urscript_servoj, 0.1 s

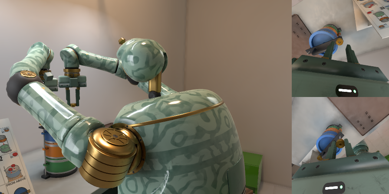R joints 134 16 -98 61 -114 131 33, 593 -120 278, 0 0 -100, -57 -82 0, 26. L joints 129 3 -87 51 -127 139 144, 590 37 275, 1 1 -100, 56 83 1, 37. Torso joints 202. Base. Camera -214 641 462, 50 -86 -14, -86 -50 1
servoj([2.3335, 0.2810, -1.7023, 1.0641, -1.9833, 2.2929, 0.5714]) # right
rq_move(195) # right
servoj([2.2429, 0.0549, -1.5160, 0.8962, -2.2233, 2.4222, 2.5114]) # left
rq_move(169) # left
set_torso([0.202])
set_base([0.000, 0.000, 0.0000])

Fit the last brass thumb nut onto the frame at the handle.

servoj([2.3225, 0.2895, -1.6967, 1.0826, -1.9838, 2.2808, 0.5800]) # right
rq_move(255) # right
set_base([0.000, 0.000, -0.0004])
